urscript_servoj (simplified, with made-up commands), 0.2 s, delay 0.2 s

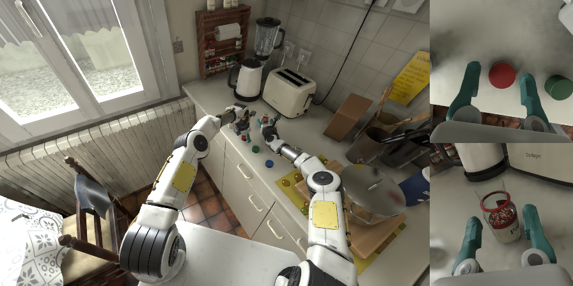R joints 17 92 59 53 -19 -21 133, 773 -59 48, 95 25 -21, 25 -97 0, 56. L joints 5 78 46 41 140 -57 157, 663 31 23, 21 -21 -96, -70 -72 0, 54. Torso joints 707. Camera 21 19 695, 63 17 -76, 26 -97 0
right: servoj([0.2994, 1.6094, 1.0214, 0.9185, -0.3360, -0.3734, 2.3268])
right: rq_move(57)
left: servoj([0.0813, 1.3623, 0.7944, 0.7140, 2.4432, -0.9949, 2.7467])
left: rq_move(64)
set_torso([0.707])

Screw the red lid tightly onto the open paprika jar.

right: servoj([0.1646, 1.7270, 1.1298, 0.5998, -0.5326, -0.2279, 2.4320])
left: servoj([0.0703, 1.3821, 0.7923, 0.6897, 2.4396, -0.9909, 2.7414])
